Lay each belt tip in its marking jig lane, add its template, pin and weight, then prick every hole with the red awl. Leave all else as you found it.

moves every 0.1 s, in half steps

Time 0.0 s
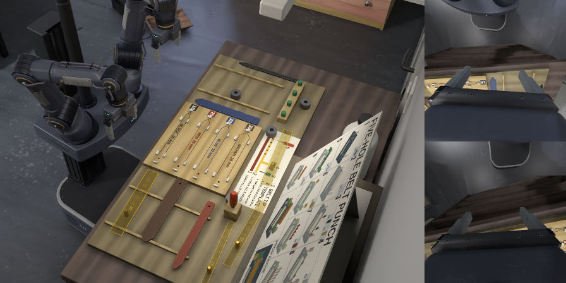C551 R422861563500600500558500582110e347812585 L459836633500600500557500582110e430810698

R498498502 L498498502
R498494502 L498494502
R500482502e500484500 L498482502e500484500
R500468502e500466500 L498468502e500466500
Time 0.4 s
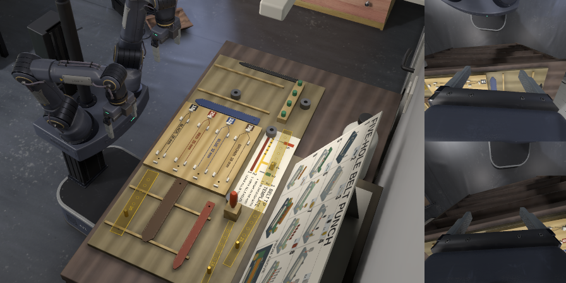C551 R422858563500600500558500582110e348811584 L459833633500600500558500582110e430809698

R498454502e500456500 L500454502e500456498
R498444502e502456500 L500444502e501456494
R498450502e502458500 L498450502e500458496
R498458502e502460500 L498458502e500460500
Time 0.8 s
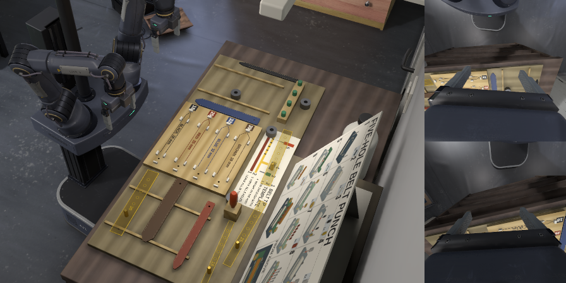C551 R422848563500600500558500582110e348802585 L459824633500600500557500582110e430799697

R498460502e500460500 L498460502e500460500
R500458502e500458498 L498460502e500458502
R498458502e500458498 L498460502e500458502
R498462502e500458500 L500462502e500458504
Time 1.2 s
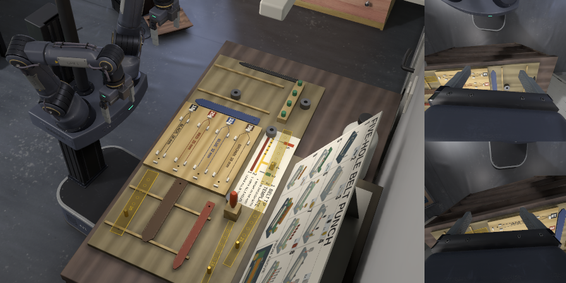C551 R422838563500600500558500582110e348793584 L459814633500600500557500582110e430790697

R498476502e498464502 L500476502e499464506
hold
hold
L498498502
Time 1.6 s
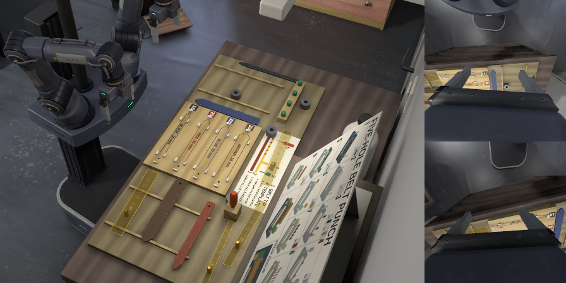C551 R422837563500600500558500582110e347788585 L460812633500600500557500582110e430786698

hold
hold
B501499501
B507493504
B517484509
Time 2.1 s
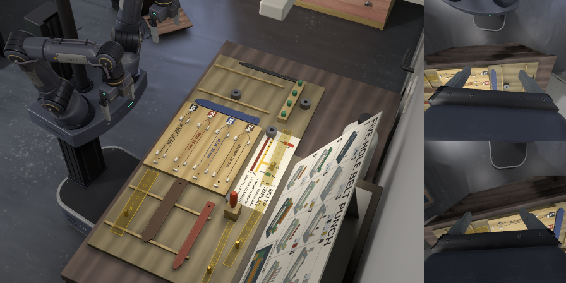C551 R423836563500600500557500582110e348788583 L460812633500600500557500582110e430786697

B527475515
B535468520
B541463523
B545459525
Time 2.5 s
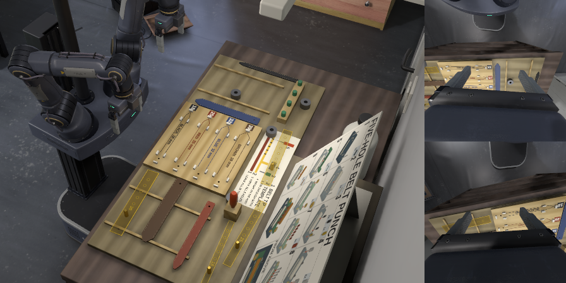C551 R432837547500600500553500585110e357788563 L465812619500600500553500585110e432786681

B547458526
B545460525
B541463523
B537466521
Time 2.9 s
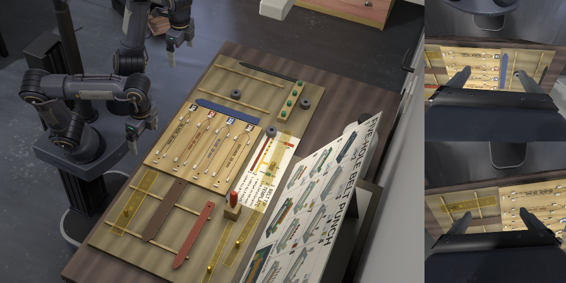C551 R446837528500600500547500588110e371788537 L474812602500600500547500588110e437786661

B528474516
B520482511
B509491505
hold
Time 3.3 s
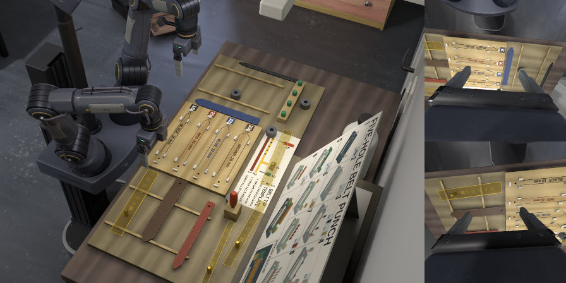C551 R455837516500600501543500590110e377788525 L480812591500600500543500590110e439786651

hold
hold
hold
hold
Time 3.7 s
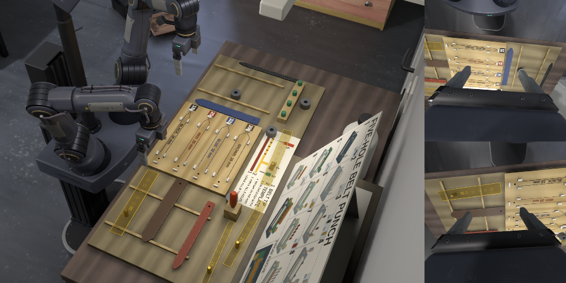C551 R455837517500600500543500590110e377788525 L479812592500600500543500590110e439786651

hold
hold
hold
hold
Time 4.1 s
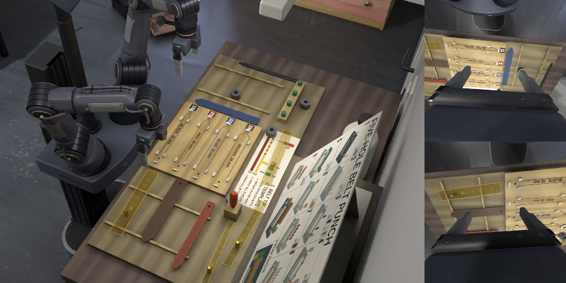C551 R455837517500600500543500590110e377788525 L479812592500600500543500590110e439786651

R505498490500506500460 L505500513
R512498477500514500460 L515498528
R524500458500528500460 L531498549
R534500441500540500460 L543498569
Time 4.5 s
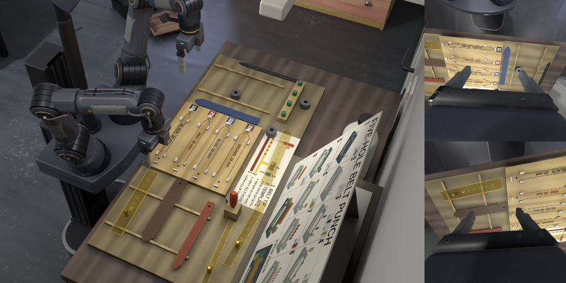C551 R458837512500600501553500585086e381788524 L483812598500600500543500590110e439786654

R544498424500552500460 L553500586
R551498415498560500471 L557502594e494502523
R551500411498562500500 L553506588
R549502413498562498500 L543512573
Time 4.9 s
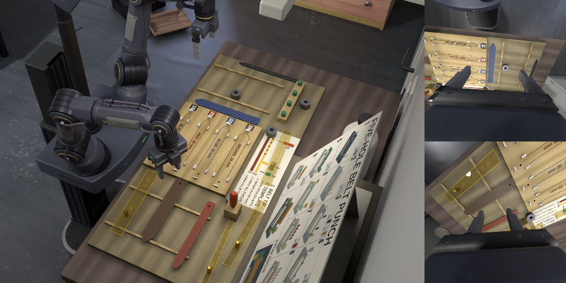C551 R467837497499600501580500560050e397792521 L494813614500600500543500590110e438787659

R544506420498558498500 L536524560
R541514430500550500500 L531536549
R537524435500548500500 L526550543
R534532441498546500500 L521560534
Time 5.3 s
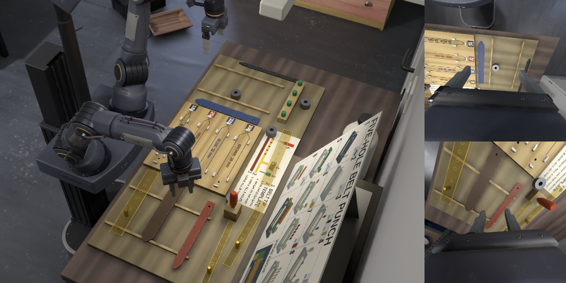C551 R477839479500600501597500522043e413801516 L502819627500600500543500590110e438787663

R527540451498544500500 L511568525
R522552458498544498500 L506570517
R517560468498544498500 L503556508
R512566477500544500500 L500536504
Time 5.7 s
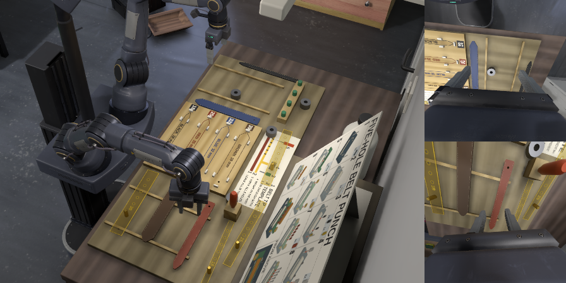C551 R484851468500600500599500484043e420808512 L505835631500600500543500590110e436788666

R508572485500544500500 L498518502
R503572492500538500500
R500556498500526498500
R498534500498512498500
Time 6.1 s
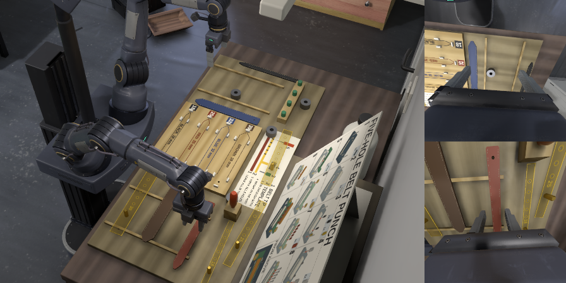C551 R486866466500600501591501458043e421809511 L505838631500600500543500590110e436788667

R498514500
R498504502
hold
hold
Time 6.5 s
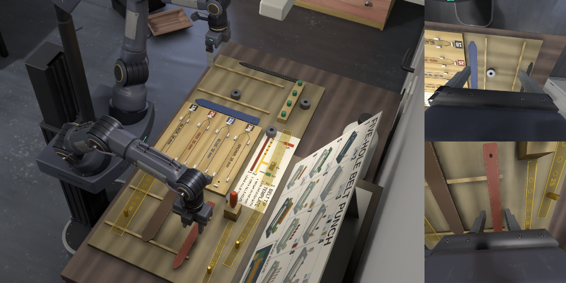C551 R485868466500600500590500457043e421808511 L505838631500600500543500590110e436788667

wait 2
R498496502 L496498502
R496496502
L496498504
hold
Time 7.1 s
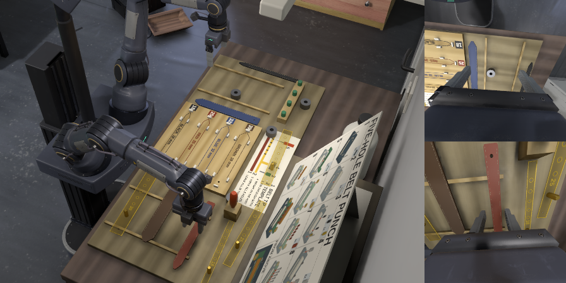C551 R485868466500600500590500457043e420808511 L505837632500600500543500590110e435788667

hold
L498498500
hold
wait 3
R500512500
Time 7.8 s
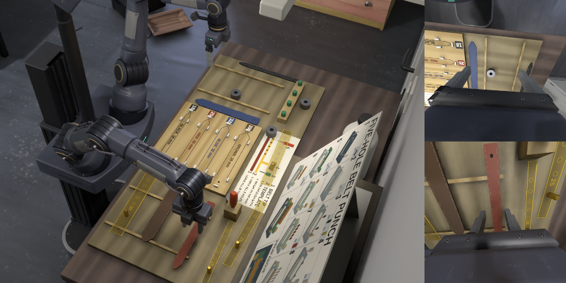C551 R485868466500600500590500457043e420808511 L505837632500600500543500590110e435788667

R502524498
R500532498
R498530500
R498522502
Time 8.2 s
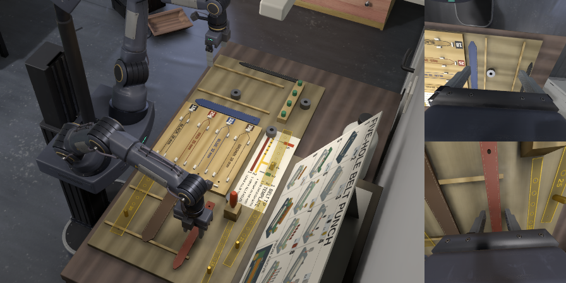C551 R486875465500600500590500457043e421809510 L505837632500600500543500590110e435788667

R498514502
hold
hold
R498498502500500500481
hold
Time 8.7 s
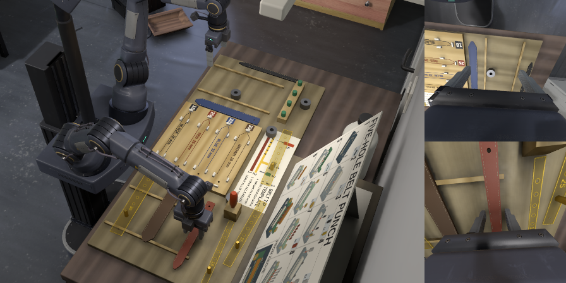C551 R486876465500600500590500457043e421809510 L505837632500600500543500590110e435788667

hold
hold
hold
hold
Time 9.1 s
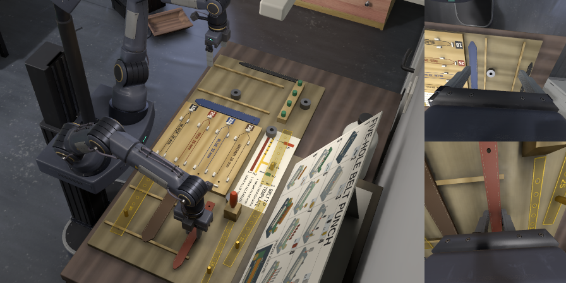C551 R486876466500600500590500457027e421809510 L505837632500600500543500590110e435788667

hold
hold
R498486500500494500500
R498470502500486500500
R497448506500472500500
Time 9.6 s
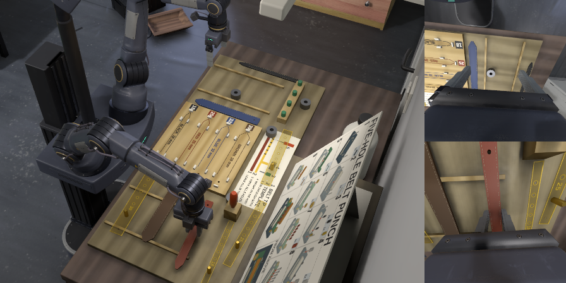C551 R486872466500600500593500464027e421809510 L505837632500600500543500590110e435788667

R497430512500456500500
R498422522500444500500
R499422534500440500500
R497430544500440500500
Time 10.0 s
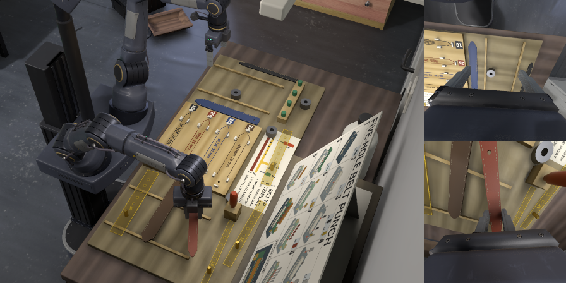C551 R486858470500600500600500499027e419807512 L505837632500600500543500590110e435788667

R494438554502440502500
R495448566500438502500
R496454574500436500500
R496466580500438500500
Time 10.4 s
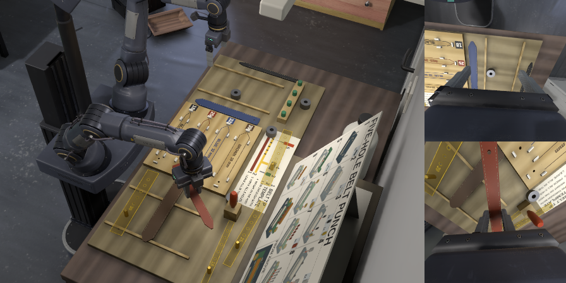C551 R485845485500600500587500549027e416801517 L505837632500600500543500590110e435788667

R495472584502436500500
R495480584502436500500
R495486588500436500500
R495492588500436500500
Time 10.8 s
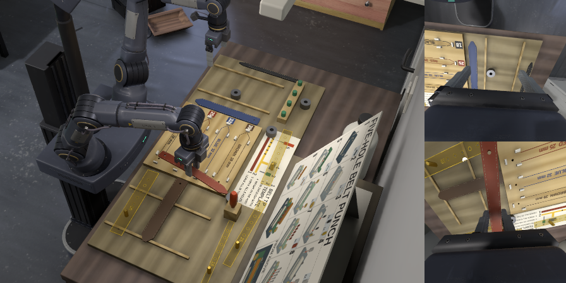C551 R485842504500600500554500584027e410796522 L505837632500600500543500590110e436788667

R495494590500434500500
R495498588502436500500
R495502586502438500500
R495506586500438500500
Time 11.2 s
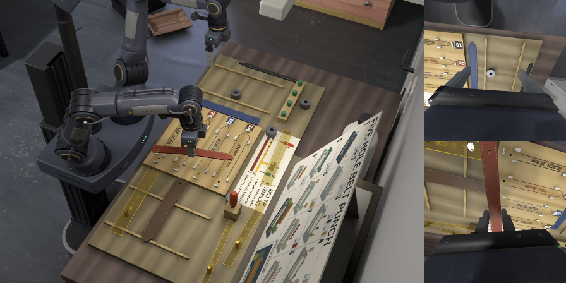C551 R484842521500600500515500599027e407793525 L505837632500600500543500590110e436788667

R495510588500436500500
R495514588500436500500
R495520584500436500500
R496530580502436500500
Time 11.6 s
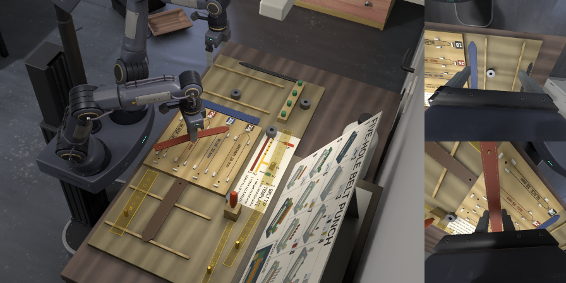C551 R484846542500600500461500592027e406792528 L505837632500600500543500590110e436788667

R496538574502438500500
R495550566500436500500
R496558556500438500500
R496566540502442500500
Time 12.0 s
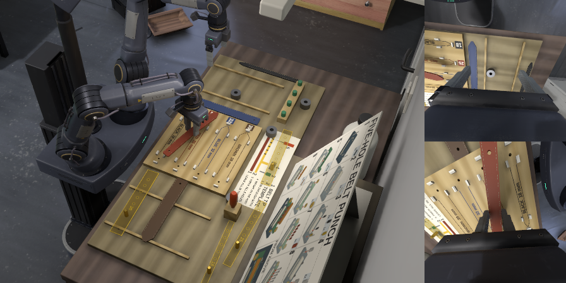C551 R483858555499600500423500564027e409793529 L505837632500600500543500590110e436788667

R497568526502448500500
R497552512500464498500
R495532506500480498500
R496514502500490500500
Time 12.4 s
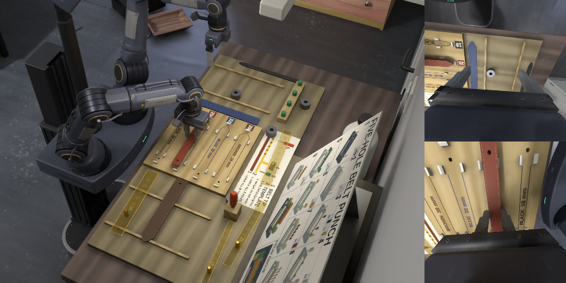C551 R483868558500600500410500543027e412795528 L505837632500600500543500590110e436788667

R498504500e505506492
hold
hold
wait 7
R496500498
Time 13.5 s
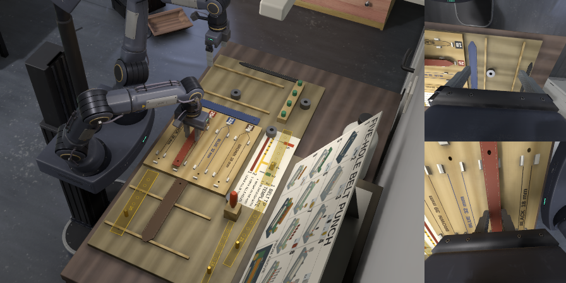C551 R483868558500600500410500543027e413796527 L505837632500600500543500590110e436788667

hold
hold
R498498500
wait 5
R498510498500500498500
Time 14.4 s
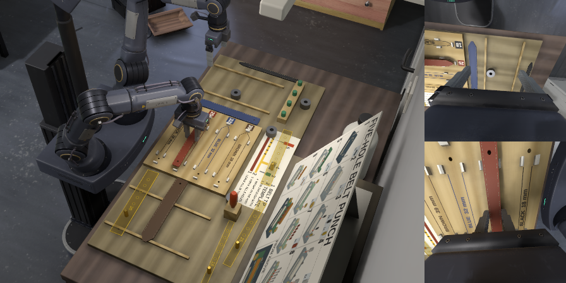C551 R483868558499600500410499543027e413796527 L505837632500600500543500590110e436788667

R498520496
R498524496
R498522498
R498518500
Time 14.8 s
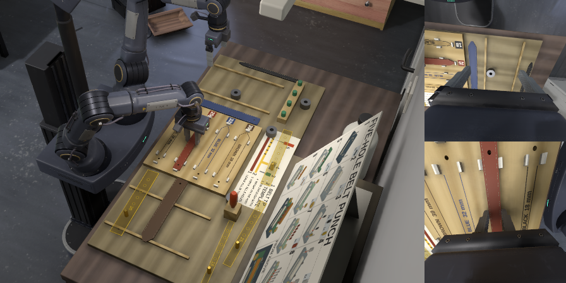C551 R483873557500600500410500543027e413796526 L505837632500600500543500590110e436788667

R498514500500502500517
R498508500
hold
hold
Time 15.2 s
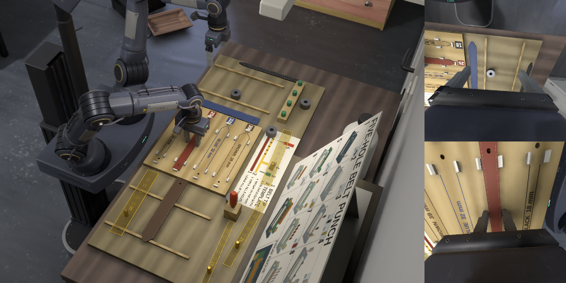C551 R483875557500600500410500544038e414796526 L505837632500600500543500590110e436788667

hold
hold
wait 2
R496486500
R494474495500498498513
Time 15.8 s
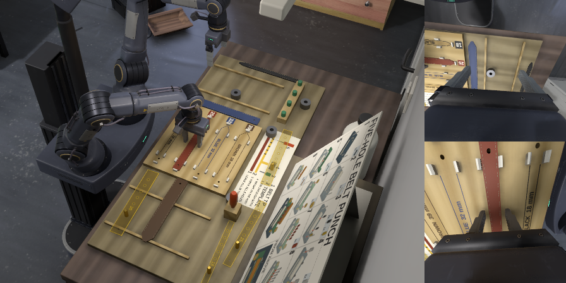C551 R483874557500600500410500544044e414796526 L505837632500600500543500590110e436788667

R490468479
R483472454500500500500
R474482425
R466492400
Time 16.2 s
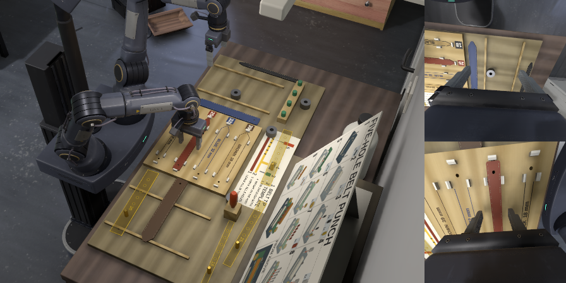C551 R480869548501600500410500543057e407795523 L505837632500600500543500590110e436788667

R459498387
R458500383
R458500381
R460500383
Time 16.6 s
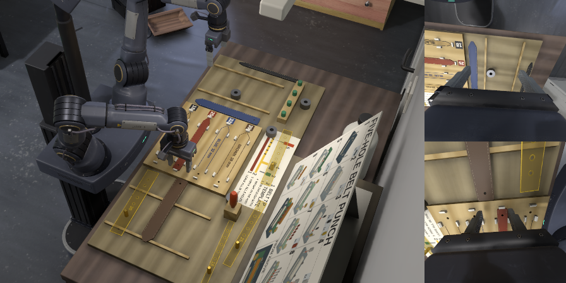C551 R473869526501600501410500543057e395793517 L505837632500600500543500590110e436788667

R462498385
R461498387
R462498396
R467500408498502500500
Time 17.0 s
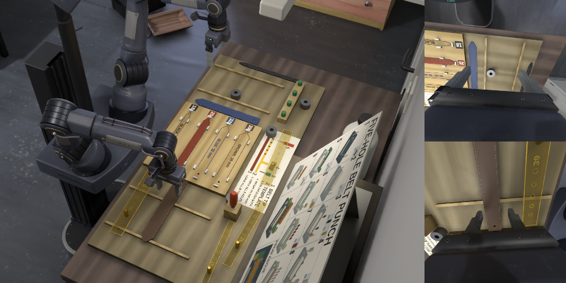C551 R464869498501600501410500543057e389794514 L505837632500600500543500590110e436788667

R477500435
R486498462
R492498483
hold
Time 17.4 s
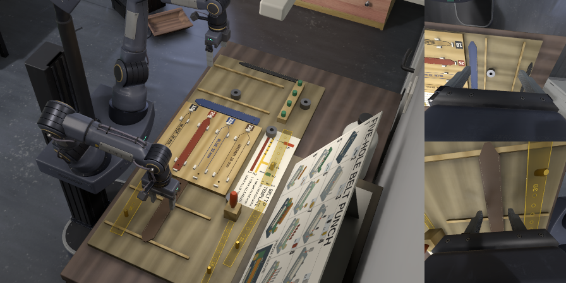C551 R461869488501600500410501544057e387794513 L505837632500600500543500590110e436788667

R498498502500500500500
hold
R500498502
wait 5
R498500502
hold
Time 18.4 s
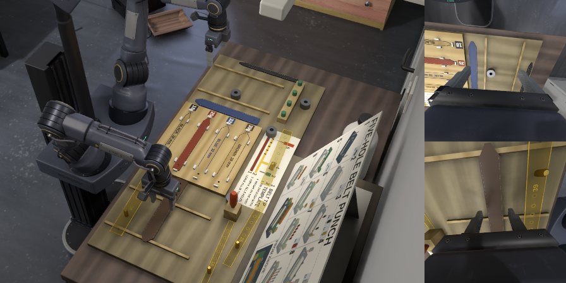C551 R461869488501600500410501544057e388794513 L505837632500600500543500590110e436788667

hold
hold
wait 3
R500510502500498500500
R502522502
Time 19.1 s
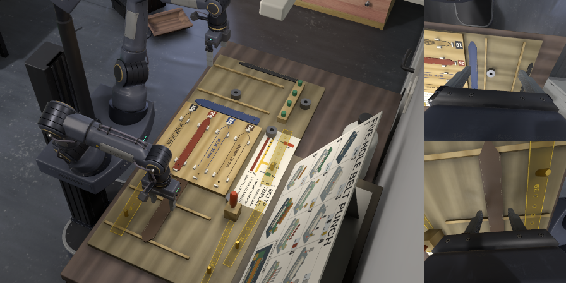C551 R461871489501600500410501543057e388794513 L505837632500600500543500590110e436788667

R502528502500498502500
R500526502
R498520502
R496512502
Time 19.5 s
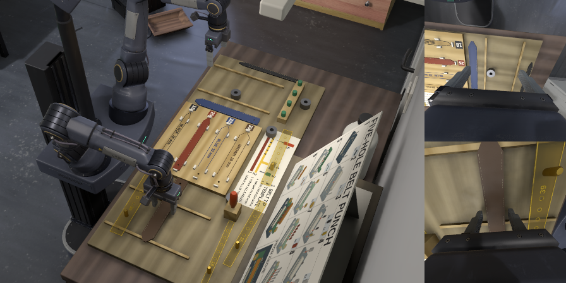C551 R462876489500600500410500543057e390795511 L505837632500600500543500590110e436788667

R498506502
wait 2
R498498500500500500482
hold
R498500502
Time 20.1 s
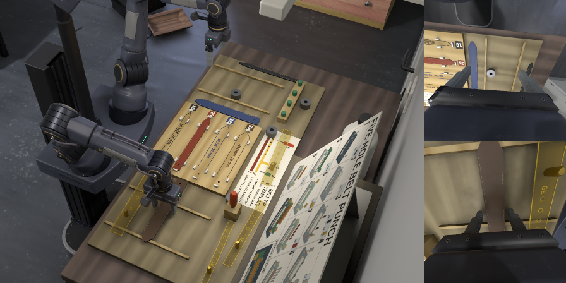C551 R462876489500600500410500543057e390795511 L505837632500600500543500590110e436788667

R498500502
hold
hold
hold
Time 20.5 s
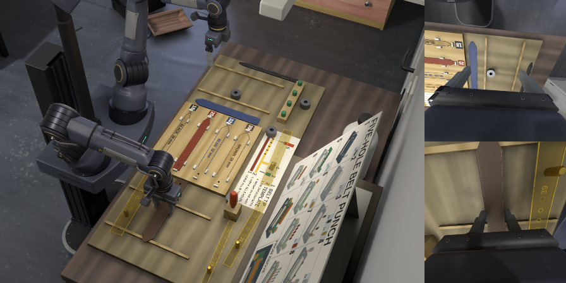C551 R462877489500600500410500543043e390795511 L505837632500600500543500590110e436788667

R498498502500500500496
hold
hold
R498486500500502500500
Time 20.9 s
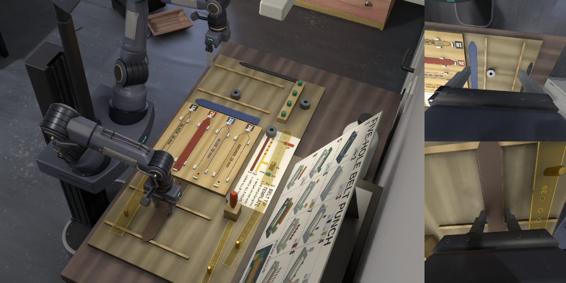C551 R461876489499600500410499543043e390795511 L505837632500600500543500590110e436788667

R498470500500506500500
R502450504500522498500
R505438509500542498500
R514444518500554500500
